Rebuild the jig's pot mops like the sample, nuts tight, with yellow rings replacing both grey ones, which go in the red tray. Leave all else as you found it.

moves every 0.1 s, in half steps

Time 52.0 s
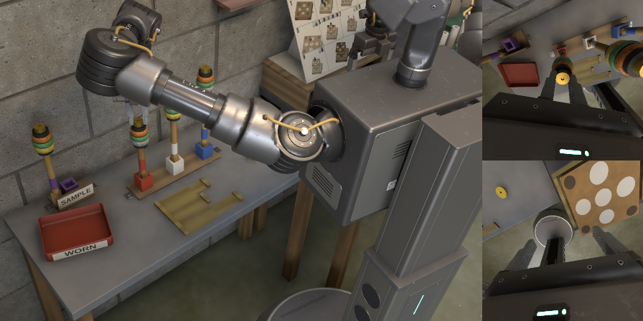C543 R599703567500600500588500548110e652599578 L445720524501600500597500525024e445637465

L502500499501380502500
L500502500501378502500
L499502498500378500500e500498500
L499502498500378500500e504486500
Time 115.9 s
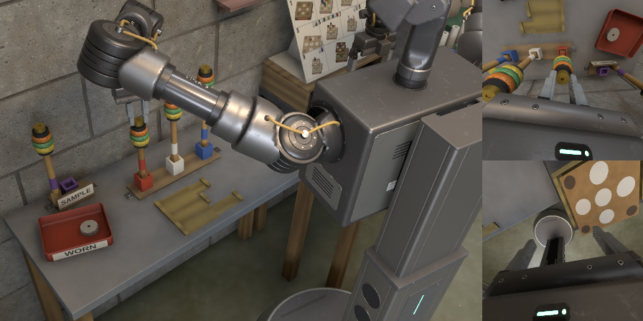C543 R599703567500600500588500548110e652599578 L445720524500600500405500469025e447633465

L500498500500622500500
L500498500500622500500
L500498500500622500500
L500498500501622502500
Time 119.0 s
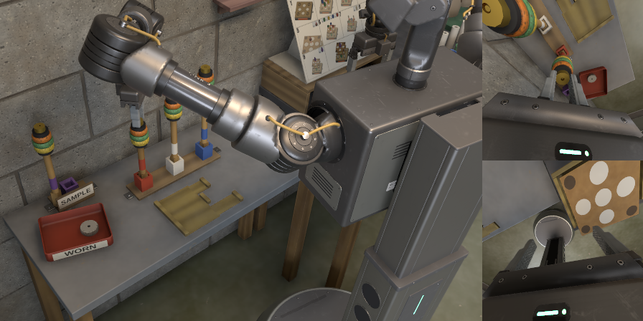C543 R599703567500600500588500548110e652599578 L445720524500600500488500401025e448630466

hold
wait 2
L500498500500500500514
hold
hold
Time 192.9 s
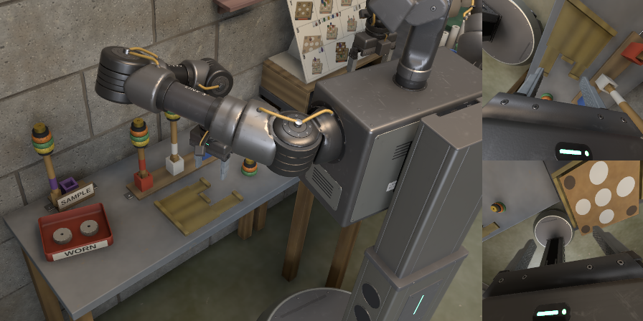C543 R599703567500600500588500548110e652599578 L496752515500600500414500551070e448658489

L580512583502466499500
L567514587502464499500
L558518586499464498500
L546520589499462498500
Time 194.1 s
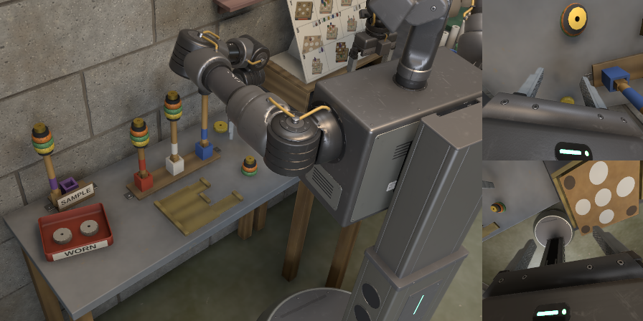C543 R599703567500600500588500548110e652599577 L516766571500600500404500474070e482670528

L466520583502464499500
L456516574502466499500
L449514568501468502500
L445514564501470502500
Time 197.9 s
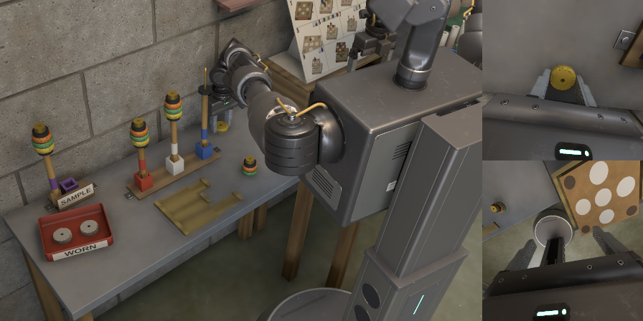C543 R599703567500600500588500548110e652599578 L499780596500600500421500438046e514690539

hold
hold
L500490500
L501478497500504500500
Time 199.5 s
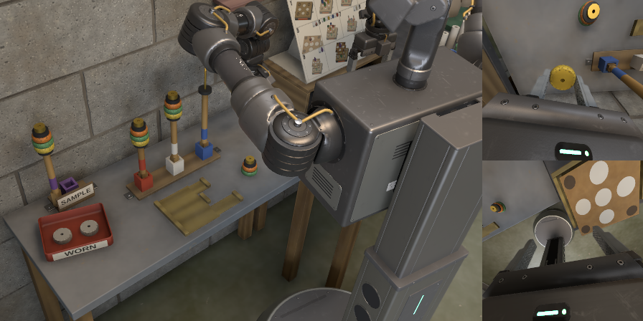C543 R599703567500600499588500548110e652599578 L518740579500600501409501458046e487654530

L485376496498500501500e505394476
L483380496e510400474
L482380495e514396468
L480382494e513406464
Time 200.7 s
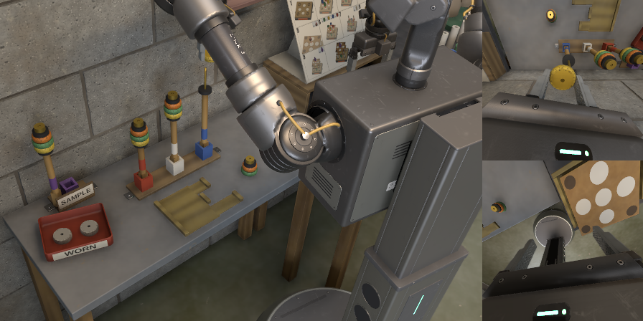C543 R598703567500600500588500548110e652599578 L490693562500600500412500453046e477613502

L474526481
L489524494500498500500
L499516498
hold
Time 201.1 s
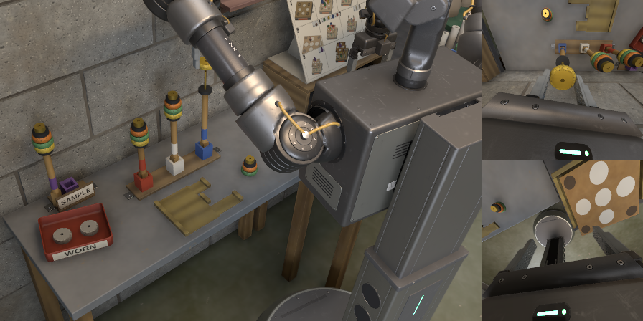C543 R599703567500600500588500548110e652599578 L487697560500600500412500452046e473616500

hold
L500498500
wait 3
L500502500
L500504500
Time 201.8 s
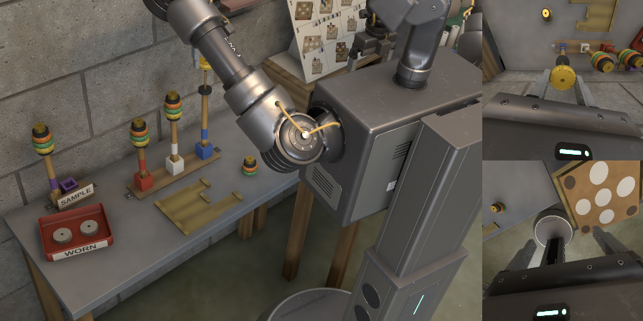C543 R599703567500600500588500548110e652599578 L487697560500600500412500452046e473616500

L500508500
L500510500
L500510500
L500510500
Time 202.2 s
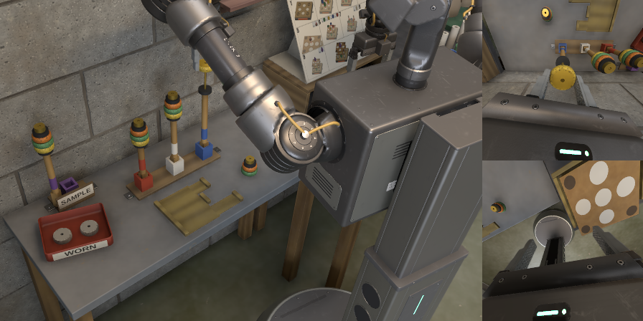C543 R599703567500600500588500548110e652599578 L487699560500600500412500452046e472617501

L500510500
L500512500
L500512500
L500510500
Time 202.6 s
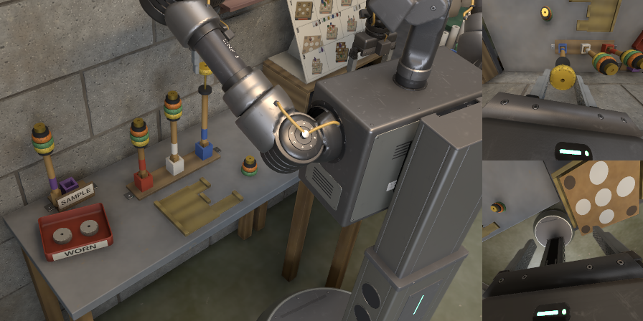C543 R599703567500600500588500548110e652599578 L487701561500600500412500452046e472618501

L500510500
L502510499
hold
hold
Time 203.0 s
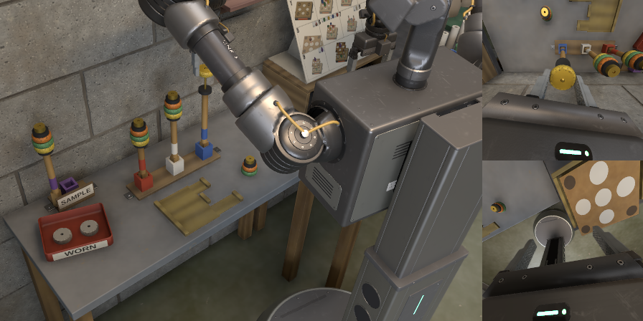C543 R599703567500600500588500548110e652599578 L487703561500600500412500452046e471620502

hold
L500510500
L500522500
L499534498
L498540501
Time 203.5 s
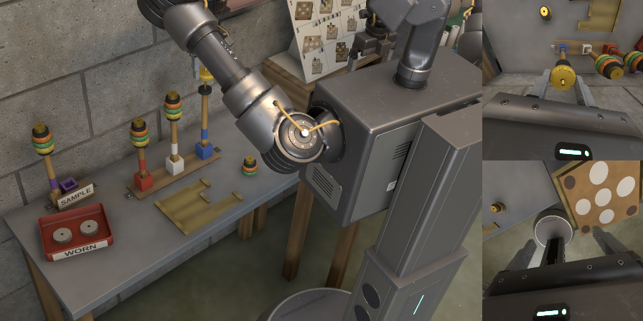C543 R599703567500600500588500548110e652599578 L487706560500600500412500452046e470622502

L500542500
L500538500e494518507
L501530497
L500518500500500500513
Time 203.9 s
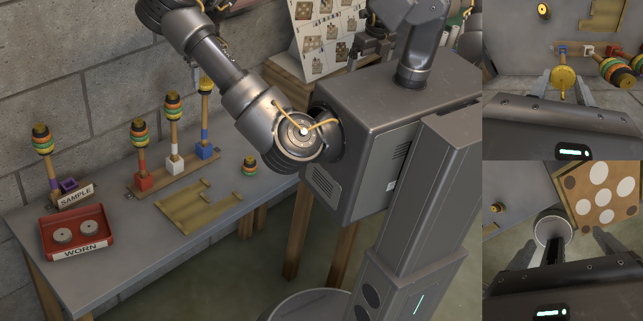C543 R599703567500600500588500548110e652599578 L487714560500600500412500452046e469626504

L500508500
hold
hold
hold
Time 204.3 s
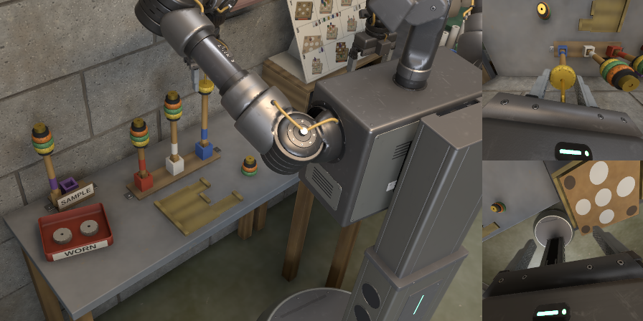C543 R599703567500600500588500548110e652599578 L487715561500600500412500452055e468627504

hold
hold
hold
L500488500500502500500
L500476500500504500500
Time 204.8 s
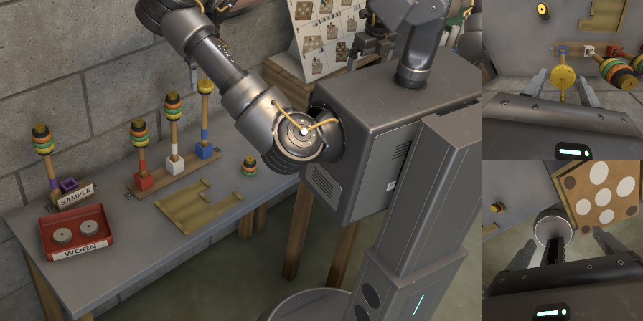C543 R599703567500600500588500548110e652599578 L487714561500600500412500453059e469626504

L500454500500508500500
L501436497500512500500
L502422499500514500500
L502422499500514500513e526450484
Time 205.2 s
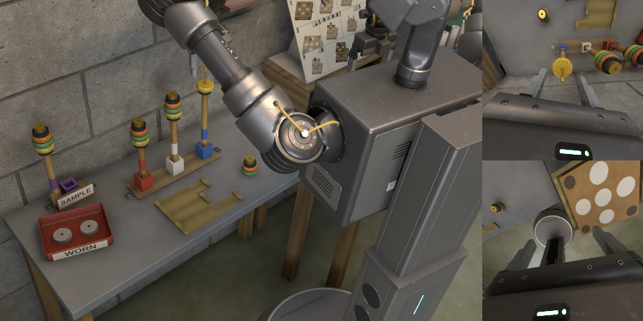C543 R599703567500600500588500548110e652599578 L487701560500600500408500460059e471620502

L510432498500512500500
L520446491500512500500
L541470484500514500500
L561492475500516500500
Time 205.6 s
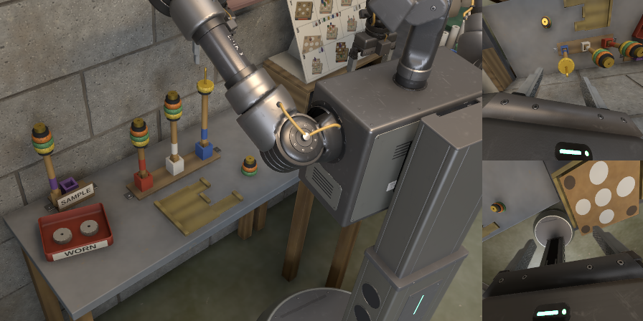C543 R599703567500600500588500548110e652599578 L493692558500600500405500469072e475612499

L577520471500518500500
L580542469500520500500
L569568474500520500500e501524526
L557590479499520498500e497538534
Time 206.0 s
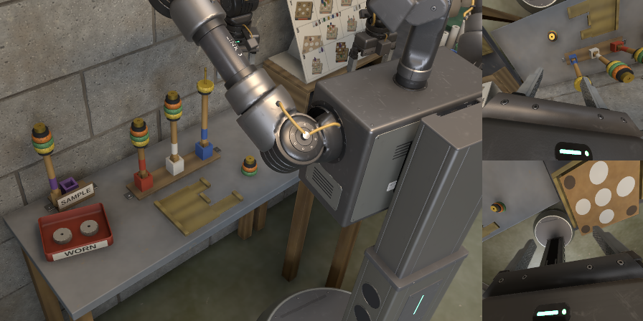C543 R599703567500600500588500548110e652599578 L508702553499600501402500482072e475614501

L541606484499520498500
L534610487499520498500
L529610487500520500500
L529610487500520500500e504568549
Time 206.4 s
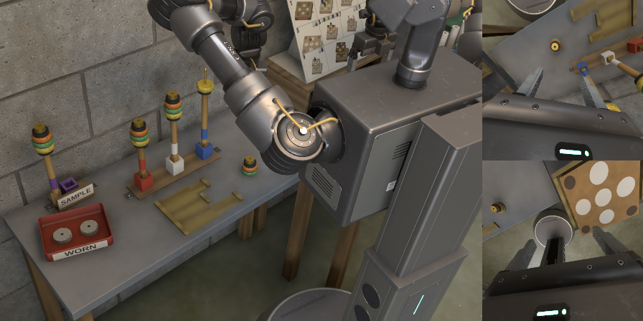C543 R599703567500600500588500548110e652599578 L514724550500600500400500496072e474626510

L530612489500520500500e506572548
L530612489500520500500e513578549
L528612490500520500500e513580545
L524608490502520499500e514576537
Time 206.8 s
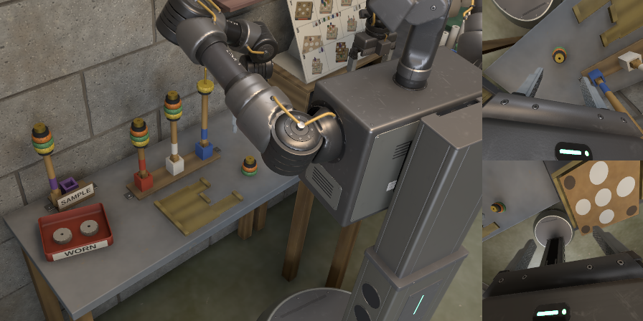C543 R599703567500600500588500548110e652599578 L520747548500600500400500510072e476642520

L516598493502518499500
L511582495500514500500
L505558498500510500500
L502538499500506500500
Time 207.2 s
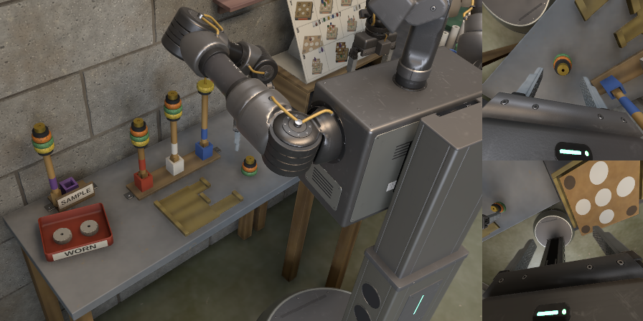C543 R599703567500600500588500548110e652599577 L522762547500600500402500519072e478655525

L500518500
L500506500
hold
hold
hold
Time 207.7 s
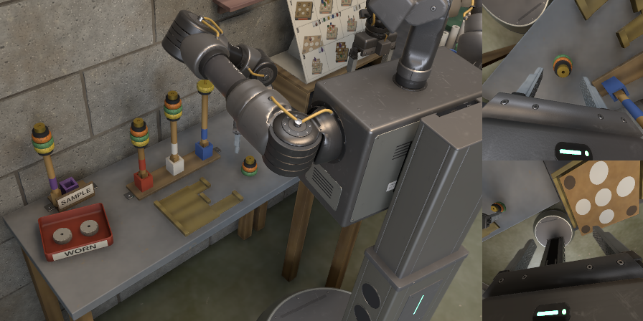C543 R599703567500600500588500548110e652599578 L522763547500600500402500520072e479657525

L500508500
L500522500
L500542500e494550501
L500556500e491566500
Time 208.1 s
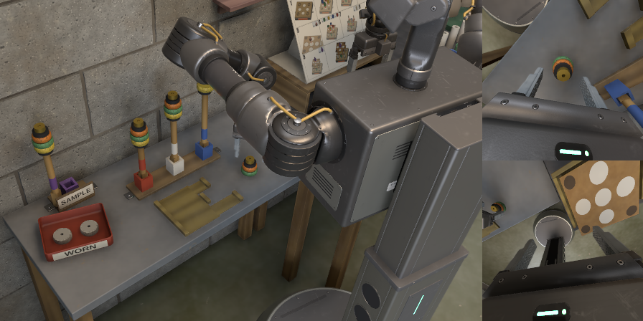C543 R599703567500600500588500548110e652599578 L522769547500600500402500520072e478661526

L499562498
L499558498
L500542500
L501528502
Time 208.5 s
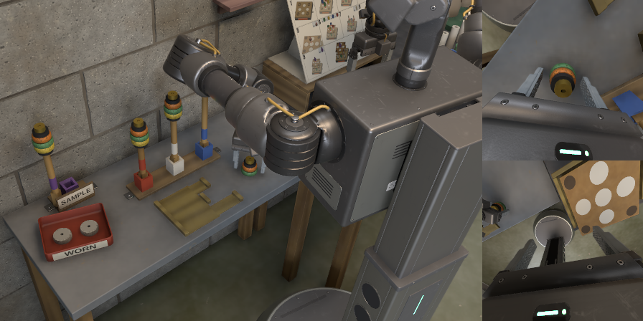C543 R599703567500600500588500548110e652599578 L522779547500600500402500520072e478672526

L500514500
hold
hold
L502498499502500499471
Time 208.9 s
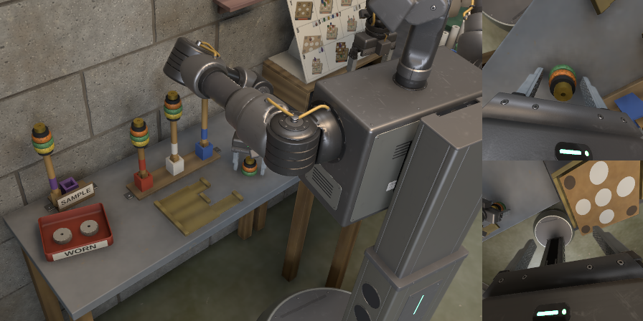C543 R599703567500600500588500548110e652599578 L522781547500600500402500520072e478674526

hold
L500500500
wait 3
L500500500500500500492
hold
hold
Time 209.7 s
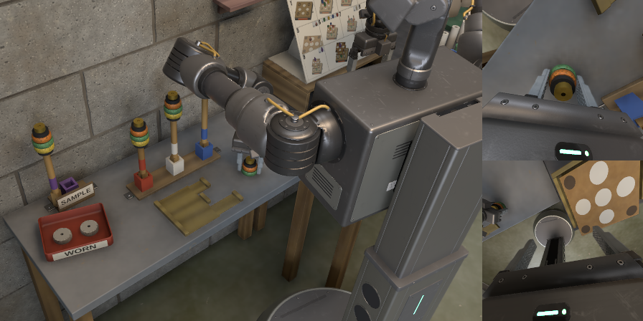C543 R599703567500600500588500548110e652599578 L522780547500600501402500520049e478674525

L500490500
L500478500500498500500
L500456500500494500500
Re500500500 L500440500500492500500e495450498
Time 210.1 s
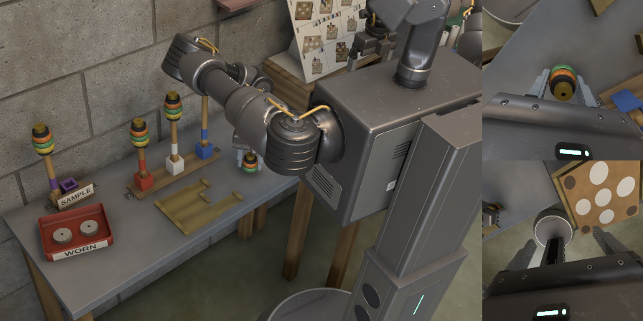C543 R599703567500600500588500548110e652599578 L522775547500600501401500517049e477671525

L500428500498492501500
L498426501498492501500
L498426501500490500500
L496426502500490500500
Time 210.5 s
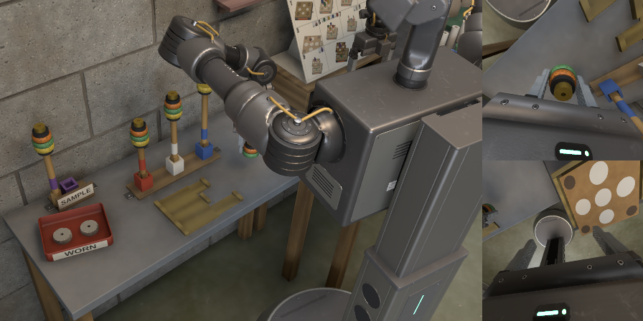C543 R599703567500600500588500548110e652599578 L522760547500600501401500511049e476659524

L496426502500490500500
L495426502500492500500e495440485
L492428501500490500500e496440482
L492428501499490498500e495442478
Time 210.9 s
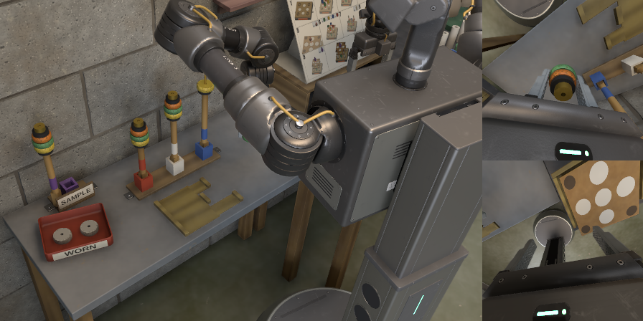C543 R599703567500600500588500548110e652599578 L521745547500600501400500504049e475648521

L491428504497490499500
L491428504498492501500
L491428504500492500500
L488428503500490500500
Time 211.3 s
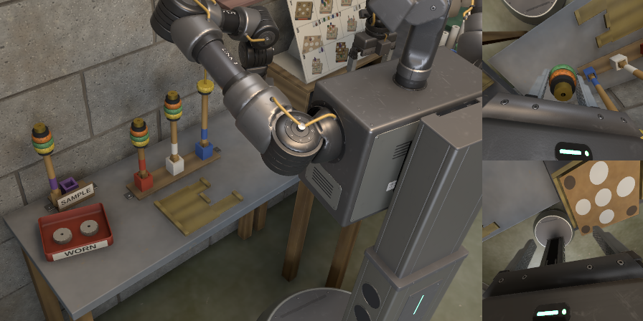C543 R599703567500600500588500548110e652599578 L519731548500600500400500498049e474637516

L488428503500490500500
L489428505500490500500
L489426505500492500500e506448473
L489428505500490500500e508448473
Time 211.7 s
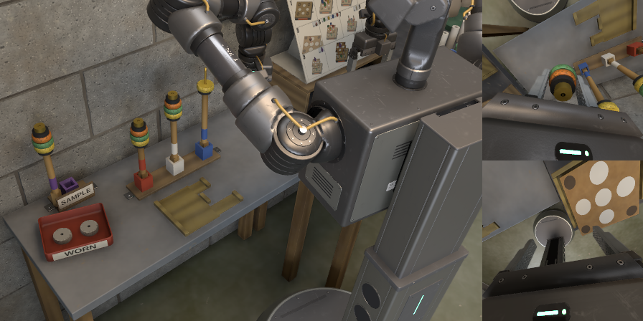C543 R599703567500600500588500548110e652599578 L516716549500600500400500492049e473628510

L487428506500490500500
L484430507500490500500
L474432509500490500500e507456471
L465438511500488500500e514448468
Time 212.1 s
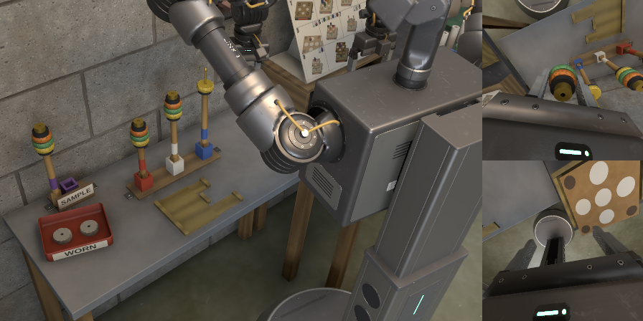C543 R599703567500600500588500548110e652599578 L512702551501600500401501484049e474619504

L458444514500488500500e513454470
L452452519500488500500
L442462523500488500500
L436472524501488502500
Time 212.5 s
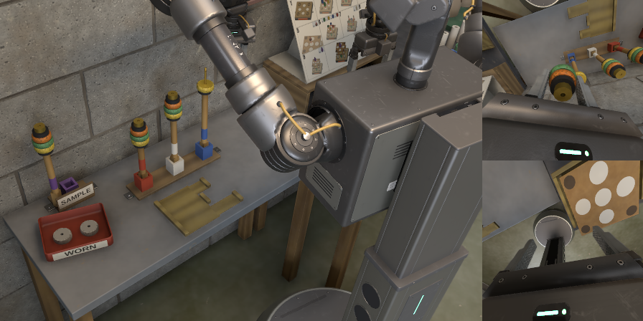C543 R599703567500600500588500548110e652599578 L502693555501600500403501476049e475612499

L434482525501490502500e509484491
L434490525501490502500e514484496
L442504521500492500500e506498504
L455516518500492500500
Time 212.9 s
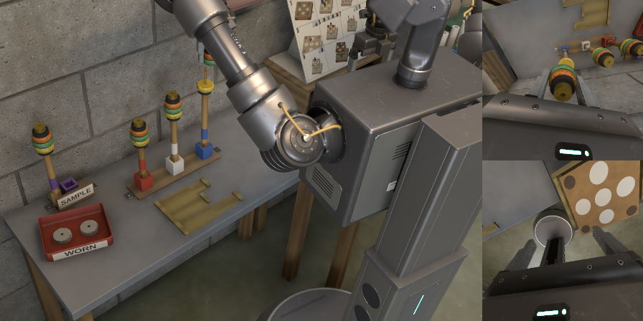C543 R599703567500600500588500548110e652599578 L490692559501600500405501470049e476610498

L470524511
L485524506
L496516502
hold
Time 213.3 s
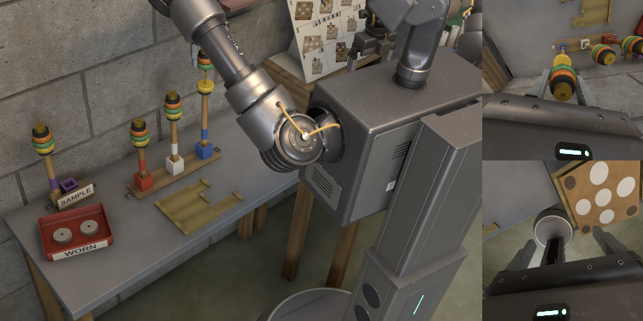C543 R598703567500600500588500548110e652599578 L487697560501600500405501468049e475613500

hold
hold
hold
L500502500
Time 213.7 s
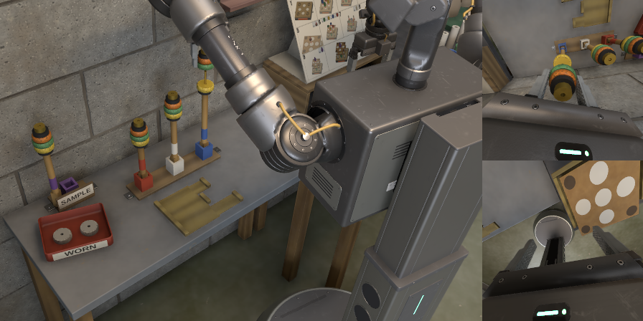C543 R599703567500600500588500548110e652599578 L487696560500600500405501468049e475613500

L500506500
L502510499
L502512499
L500512500
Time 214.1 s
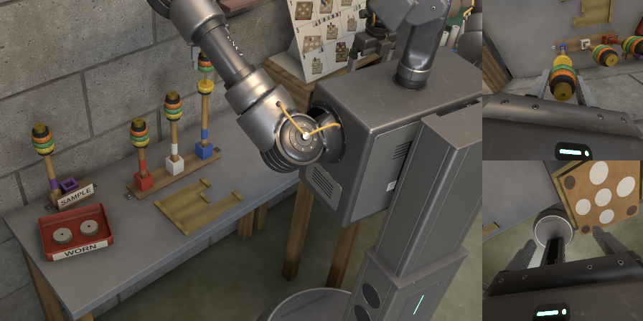C543 R599703567500600500588500548110e652599578 L487699560500600500405500468049e474614500

L500512500
L500512500
L500512500
L500510500
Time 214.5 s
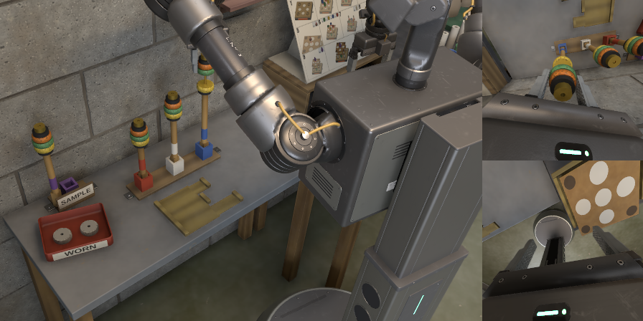C543 R599703567500600500588500548110e652599578 L487701561500600500405500468049e473616501

L500510500
L502508499
hold
hold
hold
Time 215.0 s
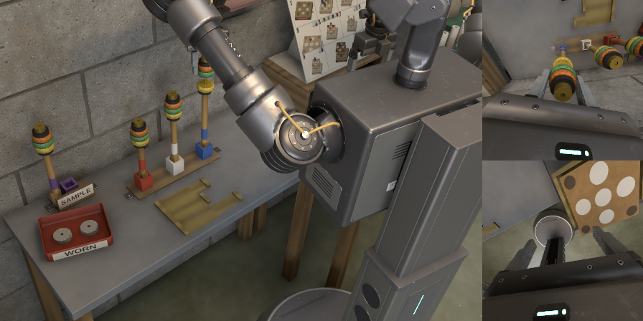C543 R599703567500600500588500548110e652599578 L487703560500600500405500468049e473617501

L499506498
L499514498
L500520500
L501520502
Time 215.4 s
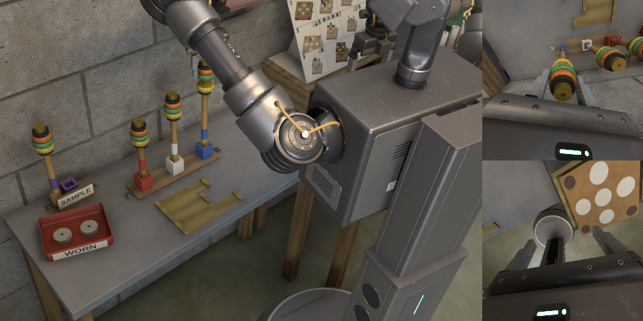C543 R599703567500600500588500548110e652599578 L487705560500600500405501468049e472618501

L501520502
L502518499
L501516497
L499514498
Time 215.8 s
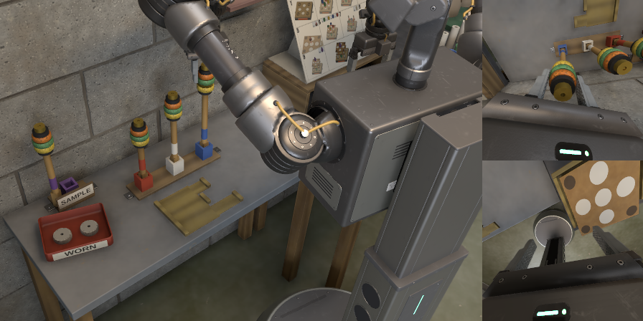C543 R599703567500600500588500548110e652599578 L487709560500600500405500468049e471621502

L498512501
L498512501500500500512
hold
hold
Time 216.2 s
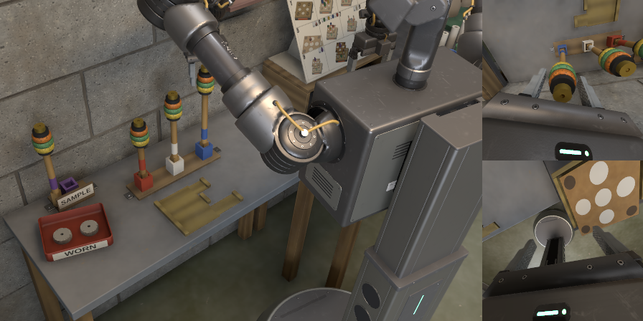C543 R599703567500600500588500548110e652599578 L487711561500600500405500468061e470622503

hold
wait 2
L500490500500492500500e508486499
L500476500501484502500e509482496
L502460499501472502500e510478493
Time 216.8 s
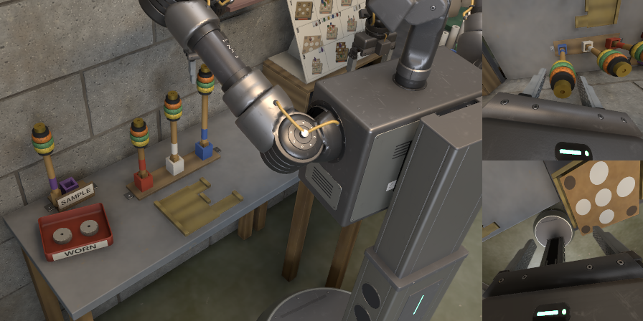C543 R599703567500600500588500548110e652599578 L487708561500600500408500461061e471620503

L501452497500466500500
L500454500500468500500
L500466500500476500500
L500482500498486501500
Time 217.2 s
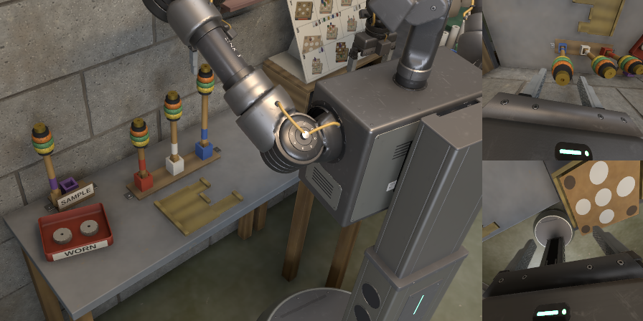C543 R599703567500600500588500548110e652599578 L487700560500600500417500444061e473617501

hold
hold
hold
L499500498500502500460
L500500500500500500460
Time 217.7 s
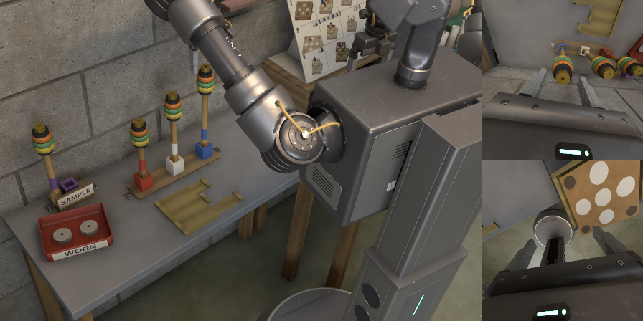C543 R599703567500600500588500548110e652599578 L487700560499600500418499443061e473616501

L500500500500500500460
L500500500500500500460
L500500500500500500464
hold
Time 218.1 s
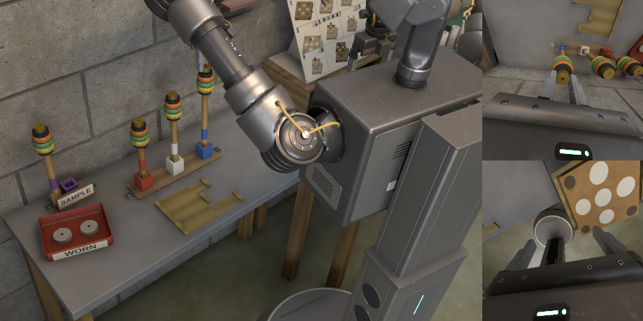C543 R599703567500600500588500548110e652599578 L487700561499600500418499443025e473616501

hold
hold
L500500500500526500500
L500500500500570500500
L500500500500606500500e513480494
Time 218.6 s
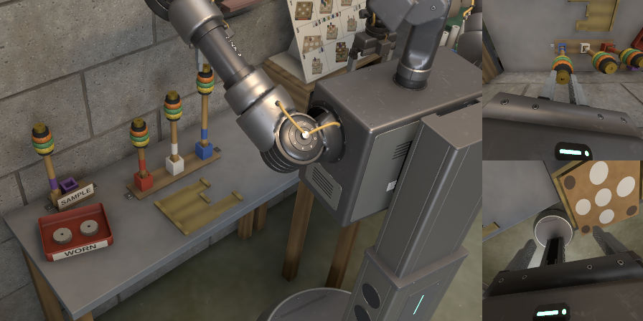C543 R599703567500600500588500548110e652599578 L487700561499600500408499461024e474616501

L502500499500618500500
L502500499500622500500e507488497
L500500500500620500500
L498500501497622499500e498502501
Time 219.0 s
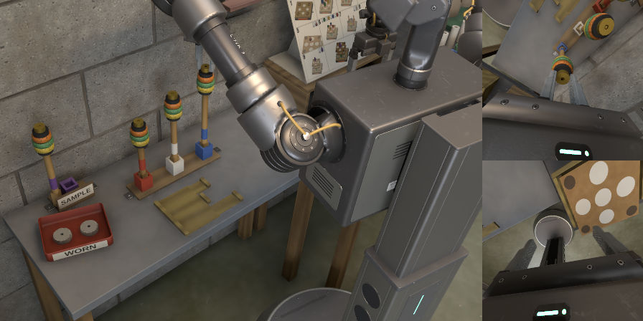C543 R599703567500600500588500548110e652599578 L487700561500600501409499541024e475613500

L500500500498622501500
L500500500500620500500e500500500
L501500497500620500500e499502498
L499500498500622500500e498504501
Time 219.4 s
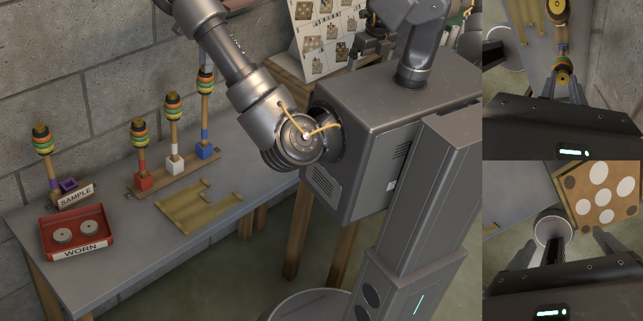C543 R599703567500600500588500548110e652599578 L487700561500600501469499595024e475613500

L500500500498622501500e498502501
L500500500498622501500
L500498500498622501500e501502502
L499498498498622501500
